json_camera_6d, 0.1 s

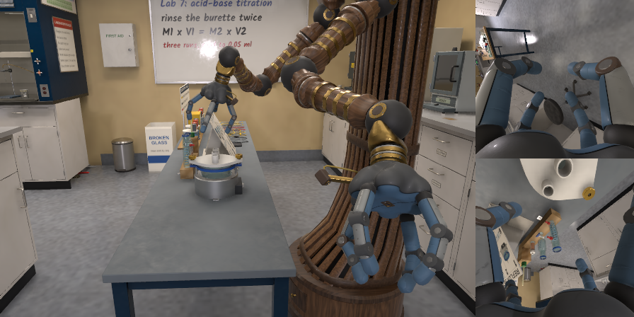R -123 -151 1409, -32 86 40, -94 -33 -5, 146, tips 0 -86 179, 146 0 158, 0 80 179, -146 0 157. L 224 168 498, -22 84 -49, -61 27 74, 70, tips 0 45 179, 45 0 179, 0 -45 179, -45 0 179. Base. Camera 522, -1 -96 -28
{"right": {"position": [-0.123, -0.151, 1.409], "rotation": [-0.096, 0.395, -0.914, -0.942, -0.333, -0.045], "gripper": 0.146, "thumb": [0.000, -0.086, 0.179], "index": [0.146, 0.000, 0.158], "middle": [0.000, 0.080, 0.179], "ring": [-0.146, 0.000, 0.157]}, "left": {"position": [0.224, 0.168, 0.498], "rotation": [-0.761, -0.460, -0.458, -0.612, 0.272, 0.743], "gripper": 0.070, "thumb": [0.000, 0.045, 0.179], "index": [0.045, 0.000, 0.179], "middle": [0.000, -0.045, 0.179], "ring": [-0.045, 0.000, 0.179]}, "base": [0.000, 0.000, 0.000]}

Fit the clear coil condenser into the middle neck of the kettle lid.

{"right": {"position": [-0.120, -0.161, 1.427], "rotation": [0.137, 0.518, -0.845, -0.905, -0.282, -0.319], "gripper": 0.130, "thumb": [0.000, -0.079, 0.179], "index": [0.146, 0.000, 0.158], "middle": [0.000, 0.069, 0.179], "ring": [-0.146, 0.000, 0.157]}, "left": {"position": [0.224, 0.168, 0.498], "rotation": [-0.761, -0.461, -0.457, -0.612, 0.273, 0.742], "gripper": 0.070, "thumb": [0.000, 0.045, 0.179], "index": [0.045, 0.000, 0.179], "middle": [0.000, -0.045, 0.179], "ring": [-0.045, 0.000, 0.179]}, "base": [0.000, 0.000, 0.000]}
